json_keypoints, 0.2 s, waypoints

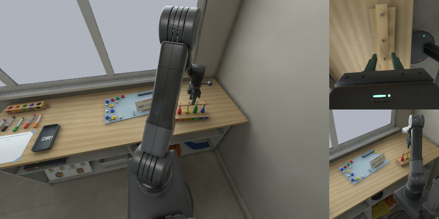R 462 -322 161, 0 0 -100, -100 8 0, 42. Base. Head -11 49. Camera -92 -18 764, 64 -13 -75, -20 -98 0
{"arm": {"points": [462.5, -321.8, 281.4, 493.0, -324.7, 161.3, 431.4, -319.7, 161.4]}, "base": [0.0, 0.0, 0.000], "head": [-0.200, 0.854]}

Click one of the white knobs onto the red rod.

{"arm": {"points": [467.7, -279.7, 293.1, 493.3, -279.0, 173.0, 441.5, -281.1, 173.2]}, "base": [0.1, -0.1, -0.001], "head": [-0.197, 0.852]}
